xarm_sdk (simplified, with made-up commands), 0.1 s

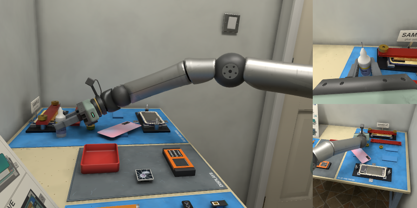R 862 -333 42, 90 16 -39, 18 -98 0, 29. Base. Camera 729 413 299, -23 -94 -24, -97 22 6
arm.set_servo_cartesian([862.1, -333.0, 42.3, 179.9, -66.9, 10.5])
arm.set_gripper_position(226)
base.move(0.0, 0.0, 0.0)

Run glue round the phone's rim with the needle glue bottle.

arm.set_servo_cartesian([861.9, -333.0, 42.3, 179.7, -66.9, 10.6])
arm.set_gripper_position(209)
base.move(-0.1, 0.0, 0.0)
